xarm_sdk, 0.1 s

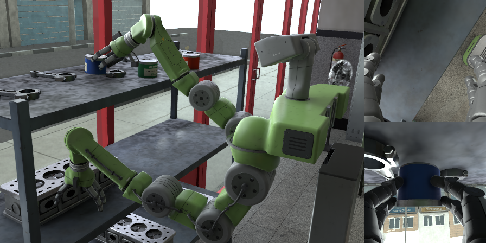R 790 -59 1617, 81 11 -58, -13 99 0, 39, tips 18 -39 147, 18 16 145, -18 31 146, -18 -55 147. L 659 219 1196, 19 -17 -97, -90 -43 -10, 126, tips 18 74 147, 18 -74 147, -18 -74 147, -18 74 147. Camera -185 1065 1861, 46 -83 -31, -87 -49 3
right.set_servo_cartesian([790.2, -58.8, 1616.7, 179.8, 54.7, -172.6])
right.set_gripper_position(261)
right.move_thumb(17.7, -39.1, 146.6)
right.move_index(18.4, 15.6, 144.6)
right.move_middle(-18.4, 31.4, 146.2)
right.move_ring(-18.4, -54.7, 146.9)
left.set_servo_cartesian([658.8, 218.8, 1196.4, -173.8, -13.4, -66.0])
left.set_gripper_position(850)
left.move_thumb(18.4, 74.0, 146.6)
left.move_index(18.4, -74.1, 146.5)
left.move_middle(-18.4, -74.1, 146.5)
left.move_ring(-18.4, 74.1, 146.5)

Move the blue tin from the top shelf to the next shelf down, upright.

right.set_servo_cartesian([752.7, -48.4, 1624.2, 180.1, 54.9, -172.4])
right.set_gripper_position(160)
right.move_thumb(17.5, -36.9, 146.5)
right.move_index(20.4, 9.6, 142.6)
right.move_middle(-16.4, 18.3, 143.2)
right.move_ring(-16.4, -36.7, 146.9)
left.set_servo_cartesian([658.1, 219.0, 1196.7, -173.7, -13.4, -66.1])
